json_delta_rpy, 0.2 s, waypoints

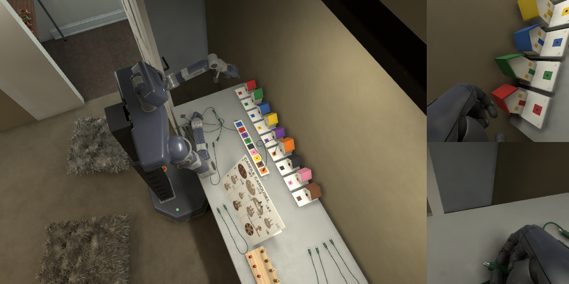R 242 237 -2, -34 31 -89, 67 74 0, 1, tips 18 34 106, 19 56 108, 6 44 67, -10 40 59, -21 40 54. L 585 326 192, 17 29 -94, -86 50 0, 12, tips 18 -28 106, 18 -65 107, 7 -44 75, -10 -41 66, -21 -39 59. Base. Camera 79 -742 1607, 14 43 -89, 93 -37 -3

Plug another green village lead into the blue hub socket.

{"right": {"position": {"x": 3.9, "y": -1.9, "z": 6.6}, "grip": 0.00, "thumb": {"thumb_x": 1.0, "thumb_y": 9.5, "thumb_z": -4.5}, "index": {"index_x": 2.0, "index_y": -9.5, "index_z": -5.5}, "middle": {"middle_x": 0.0, "middle_y": 0.0, "middle_z": -2.9}, "ring": {"ring_x": -0.1, "ring_y": 0.6, "ring_z": -1.8}, "little": {"little_x": 0.0, "little_y": 0.5, "little_z": -1.9}}, "left": {"position": {"x": 0.1, "y": 0.2, "z": -0.2}, "rotation": {"roll": 0.1, "pitch": 0.0, "yaw": 0.0}, "grip": 0.13, "thumb": {"thumb_x": 0.0, "thumb_y": 0.9, "thumb_z": 0.0}, "index": {"index_x": 0.0, "index_y": 0.2, "index_z": 0.0}, "middle": {"middle_x": 0.0, "middle_y": 0.5, "middle_z": -0.5}, "ring": {"ring_x": -0.4, "ring_y": 0.4, "ring_z": 0.2}, "little": {"little_x": -0.4, "little_y": 0.0, "little_z": 0.3}}, "base": {"forward": 0.0, "left": -0.1, "turn_left": 0.0}}
